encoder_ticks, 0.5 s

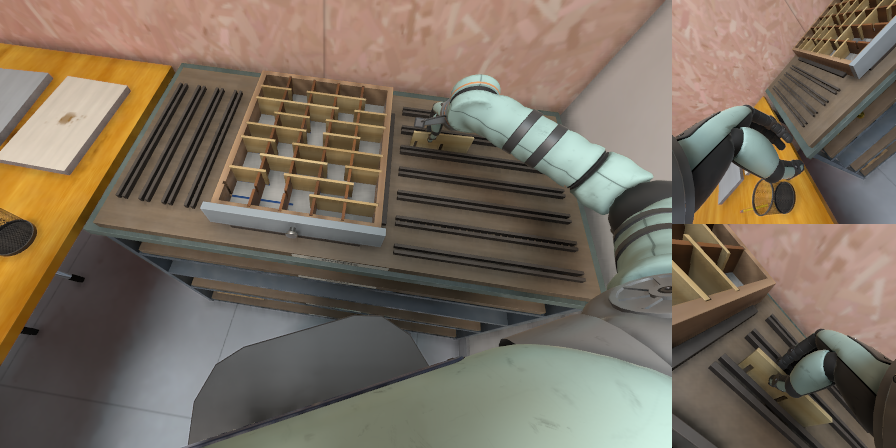R joints 30 60 -30 98 55 -79 82, 536 -388 65, 0 0 -100, 92 -39 0, 1, tips 13 32 104, 19 45 106, 4 46 105. L joints 26 120 -38 123 122 -28 -3, 403 389 228, 0 0 -100, -90 43 0, 25, tips 13 -20 104, 18 -58 105, 3 -58 105. Torso joints 242. Base. Camera 123 -19 587, 42 -15 -89, -27 -96 4
2394,2736,1708,3158,2671,1144,2980,1,13,32,104,19,45,106,4,46,105,2347,3418,1611,3446,3437,1735,2014,25,13,-20,104,18,-58,105,3,-58,105,242,0,0,2048

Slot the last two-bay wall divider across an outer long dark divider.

2429,2798,1745,3226,2788,1065,2978,0,16,50,97,16,34,102,4,40,102,2347,3417,1610,3446,3438,1735,2013,26,13,-20,104,18,-58,105,3,-58,105,242,0,0,2048
